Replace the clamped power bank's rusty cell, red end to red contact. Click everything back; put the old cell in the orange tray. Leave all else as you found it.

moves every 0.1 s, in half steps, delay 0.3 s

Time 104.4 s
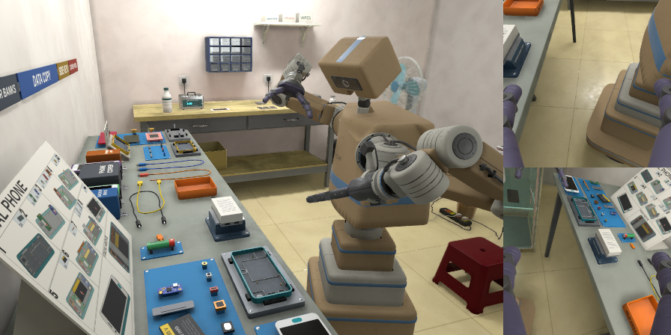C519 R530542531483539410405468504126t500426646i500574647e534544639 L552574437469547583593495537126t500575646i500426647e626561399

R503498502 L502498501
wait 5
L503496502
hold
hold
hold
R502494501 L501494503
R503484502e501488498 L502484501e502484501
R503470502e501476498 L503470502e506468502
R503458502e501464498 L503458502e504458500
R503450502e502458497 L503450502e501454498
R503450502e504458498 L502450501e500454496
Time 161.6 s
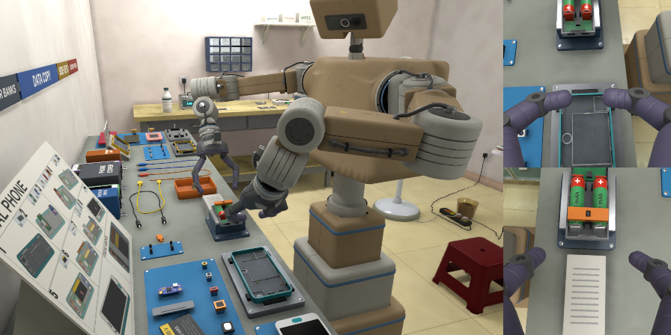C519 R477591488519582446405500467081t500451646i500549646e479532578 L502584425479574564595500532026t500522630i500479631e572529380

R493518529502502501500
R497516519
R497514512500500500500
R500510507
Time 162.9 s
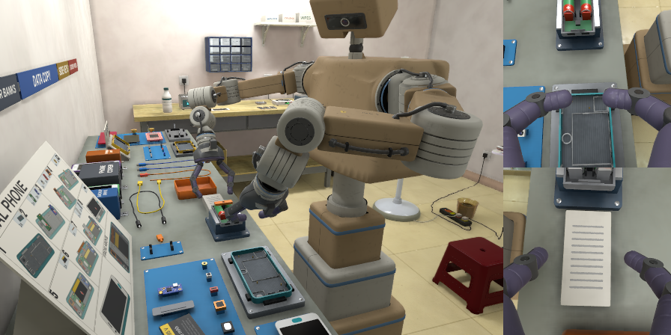C519 R474600496518582446405500468074t500453646i500544646e479537585 L502584425479574563595500532026t500522630i500479631e572529380

R502514504t500505500i500495500
Rt500505500i500495500
Rt500505500i500495500
Rt500505500i500495500
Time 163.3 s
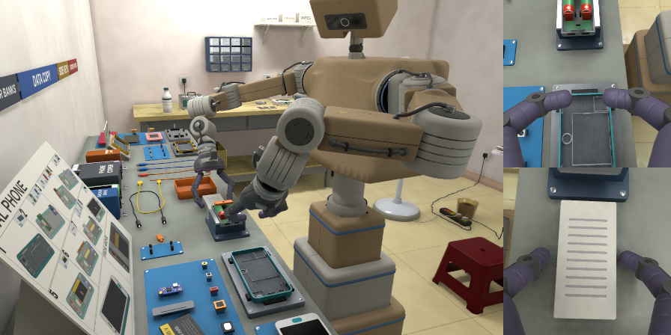C519 R474608496519582446405500468065t500457646i500539646e480541584 L502584425479574563595500532026t500522630i500479631e572529380

Rt500505500i500495500
Rt500505500i500495500
Rt500501500i500499500
Rt500517496i500475493
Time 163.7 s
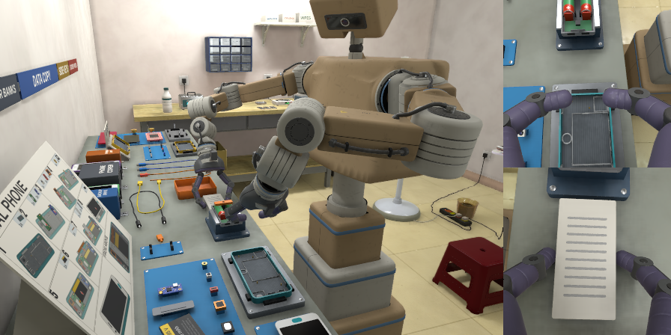C519 R474608496518582446405500468055t500462646i500534646e480541584 L502584425479574564595500532026t500522630i500479631e572529380

Rt500533489i500454479
Rt500543481i500442465
Ri500444465
R502486501t500544480i500442464
R502468501
R501440503t500543481
R504422498e490452494
R513422473
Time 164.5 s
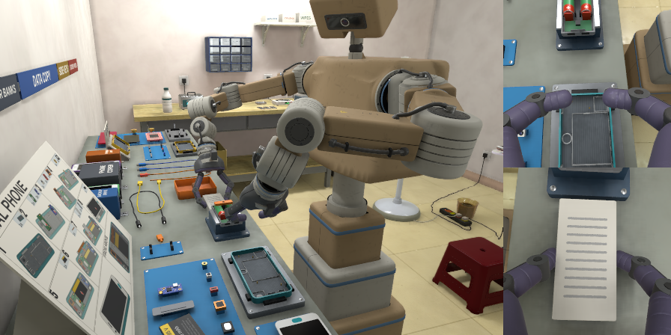C519 R474607496518582446405500468048t500466645i500531646e480541584 L502584425479574564595500532026t500522630i500479631e572529380

R524438444
R533464419
R536488407
R535500408
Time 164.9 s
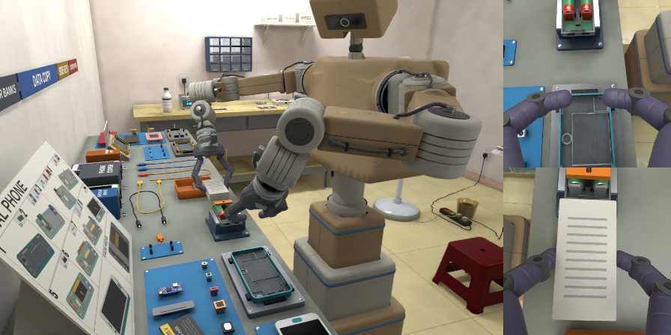C519 R476591492518582446405500468048t500466645i500531646e479531579 L502584425479574563595500532026t500522630i500479631e572529380

R532500416
R523498441
R514498466
R509498486
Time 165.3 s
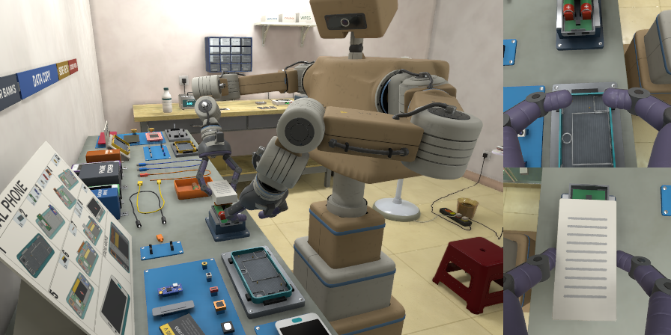C519 R483589472519582447405500467048t500466645i500531646e482530561 L502584425479574564595500532026t500522630i500479631e572529380

hold
hold
hold
R501506503
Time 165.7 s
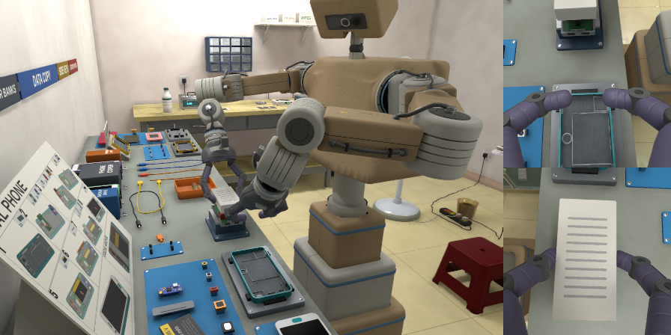C519 R485589465518582446405500468048t500466645i500531646e483530556 L502584425479574563595500532026t500522630i500479631e572529380

R501516503
R502524501
R502524501
R501520503
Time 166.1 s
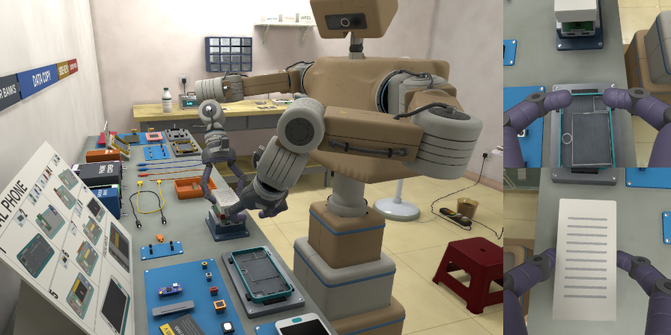C519 R485591465518582446405500468048t500466645i500531646e483530556 L502584425479574564595500532026t500522630i500479631e572529380

R501516506
hold
R502502504
hold
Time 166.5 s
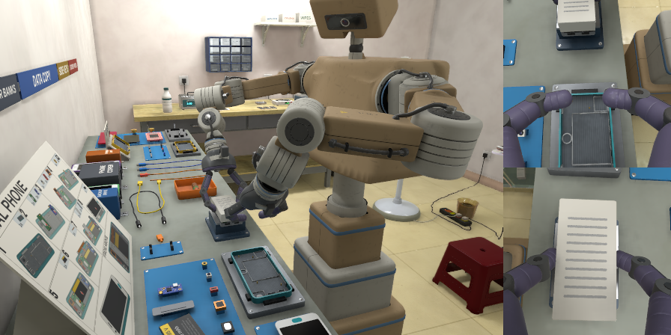C519 R485596465519582446405500468048t500466645i500531646e484534556 L502584425479574564595500532026t500522630i500479631e572529380

hold
R502508504
R502516504
R502522504500502500500
R502526504e502508497
R501526503
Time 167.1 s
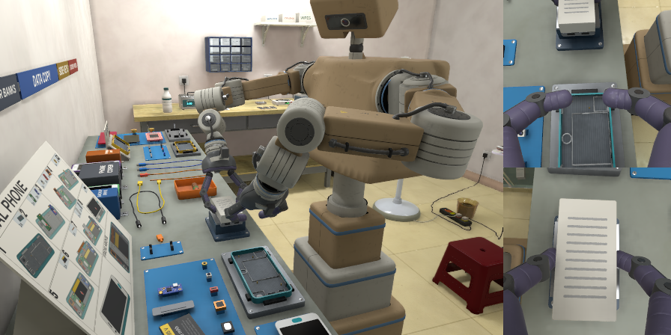C519 R485596465518582445405500468048t500466645i500531646e484535556 L502584425479574563595500532026t500522630i500479631e572529380

hold
hold
R501516503
R502508504
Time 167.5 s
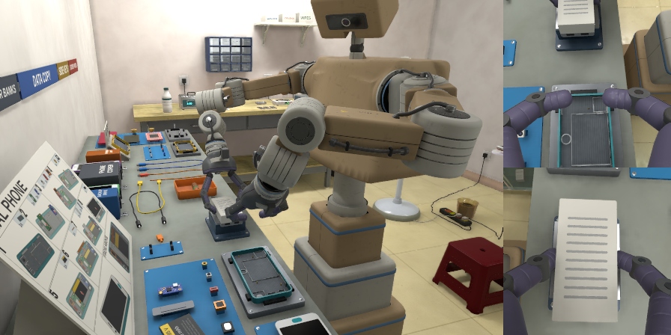C519 R485597465518581444405500468048t500467645i500531646e484534556 L502584425479574563595500532026t500522630i500479631e572529380

R502500504
R501492503502500501500
R501492503
hold
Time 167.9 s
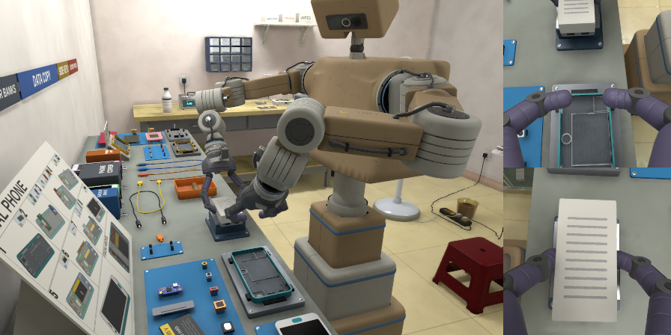C519 R485597465518581445405500468048t500467645i500531646e484534556 L502584425479574564595500532026t500522630i500479631e571529380

hold
hold
Rt500534488i500453478 Lt500505500i500494500
R501496503t500512498i500482496 Lt500513504i500486504
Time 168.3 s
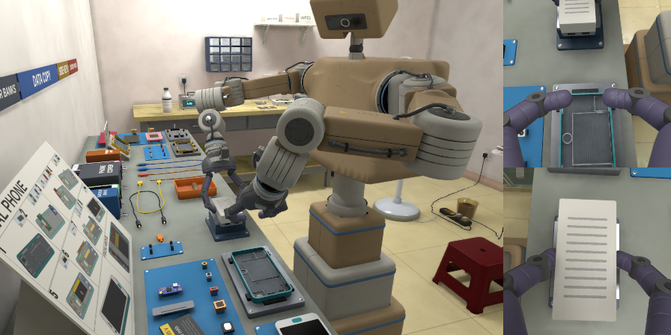C519 R485596465518582446405500468048t500466645i500531646e484534556 L502584425479574563595500532026t500522630i500479631e572529380

R501498503t500499500i500501500 Lt500513504
Rt500497500i500503500
R503498502t500496500i500505500
R503496502t500484500i500518500 Lt500501501
R502484504t500479500i500521500
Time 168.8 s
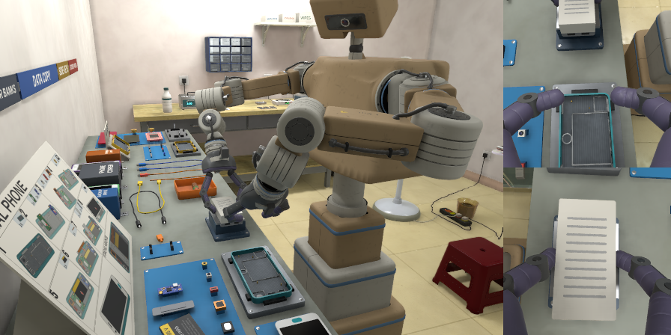C519 R485596465518582446405500468052t500464645i500533646e484534556 L502584425479574563595500532049t500534633i500467634e572529380

R501468506t500486500i500516500
R499448513498500499500t500496500
R496436526497500498500
R486438552490500496500
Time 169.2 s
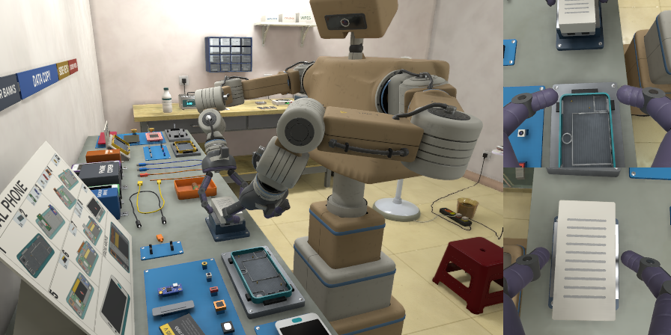C519 R485595465518582446405500468079t500450646i500546647e483533556 L502584425479574564595500532053t500535635i500465635e572529380

R478450576484500495500
R474458585483500494500e483504605
R478466576485498493500
R485476554490498496500
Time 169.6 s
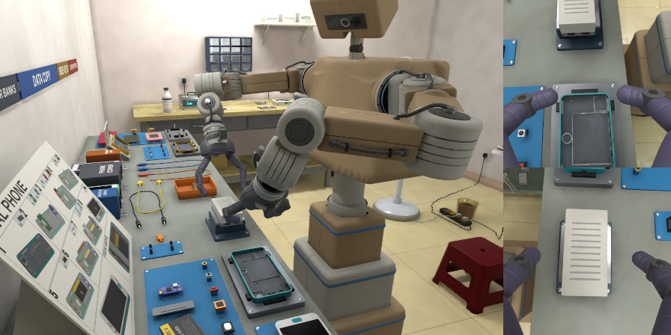C519 R483584470519580443405500468091t500446646i500553646e481529563 L502584425479574564595500532053t500535635i500465635e572529380

R492486531495498497500
R498490515
hold
hold
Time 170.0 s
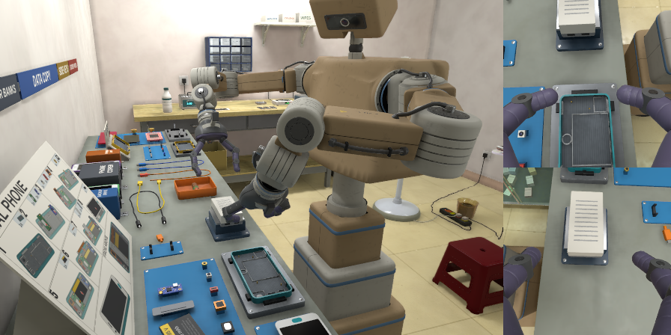C519 R478577485521573435405499468090t500446646i500553646e479530582 L502584425479574563595500532053t500535635i500465635e572529380

hold
hold
hold
hold
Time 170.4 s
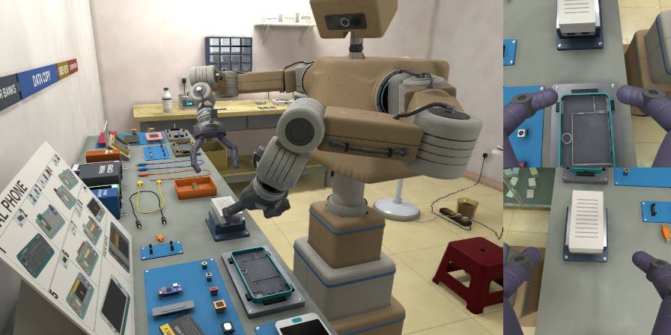C519 R478576486523572435405500468090t500446646i500553646e479530584 L502584425479574564595500532053t500535635i500465635e572529380

hold
hold
hold
hold
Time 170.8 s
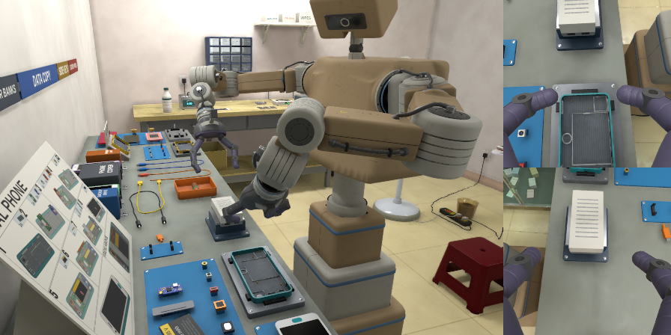C519 R478576486523572435405500468090t500446646i500553646e479530584 L502584425479574564595500532053t500535635i500465635e572529380

hold
hold
hold
hold
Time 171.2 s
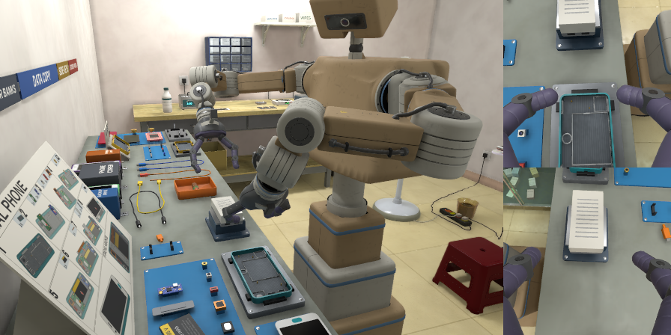C519 R478576486523572435405500468090t500446646i500553646e479530584 L502584425479574564595500532053t500535635i500465635e572529380

done
